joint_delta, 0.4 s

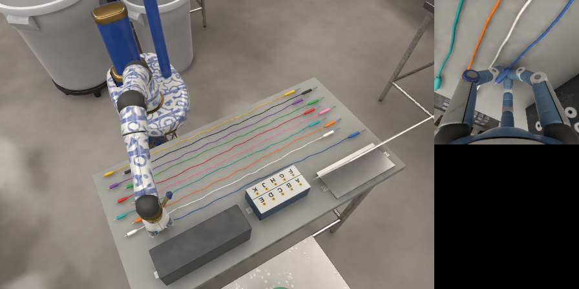R joints 16 58 0 59 -2 69 -20, 618 -167 893, -11 0 -99, 99 9 -11, 5, tips 0 -14 145, 6 7 143, -6 7 143. Torso joints 554. Base. Camera 1084 -131 2007, -51 24 -83, 47 88 -4

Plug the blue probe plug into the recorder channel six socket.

R501485505511496499483506t500524485i482482484m517482484 B500500500
